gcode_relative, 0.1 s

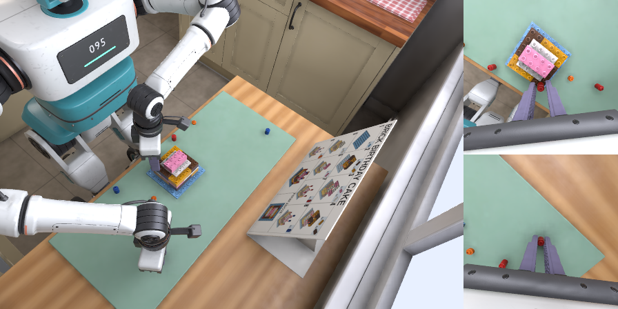R 534 -243 25, 0 0 -100, 50 -86 0, 15. L 357 -59 76, 0 0 -100, 67 -74 0, 23. Base. Camera 723 -365 866, -22 50 -84, 82 56 12

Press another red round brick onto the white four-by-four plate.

T1 G91 G1 X0.0 Y0.0 Z0.0 A0.0 B0.0 C0.0 S0.0
T2 G91 G1 X0.0 Y0.0 Z0.0 A0.0 B0.0 C0.0 S29.3
